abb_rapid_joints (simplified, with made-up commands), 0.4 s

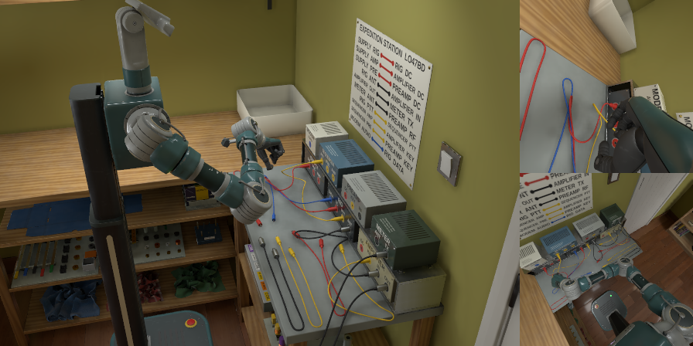R joints 49 11 -72 107 18 -82 14, 485 139 110, 36 -25 -90, 53 85 -2, 10, tips 17 29 107, 17 65 108, 6 43 74, -10 40 66, -21 39 60. Torso joints 727. Base. Camera 72 -1411 1031, 19 84 -51, 97 -23 -1
MoveAbsJ [49.1,11.3,-72.1,107.3,17.5,-81.6,13.6], v10, fine, tool0;
g_MoveTo 10.5;
Set_thumb [17.0,28.8,106.7];
Set_index [17.4,65.3,107.9];
Set_middle [6.4,43.1,74.4];
Set_ring [-9.9,40.3,65.7];
Set_little [-21.3,38.9,59.6];
Set_torso [727.2];
Set_base [0.0,0.0,0.0];

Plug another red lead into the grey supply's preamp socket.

MoveAbsJ [42.4,10.7,-73.6,110.2,2.0,-105.2,35.4], v300, fine, tool0;
g_MoveTo 10.9;
Set_thumb [16.8,28.6,106.7];
Set_index [17.3,65.0,107.9];
Set_middle [6.4,43.2,74.6];
Set_little [-21.1,38.9,59.5];
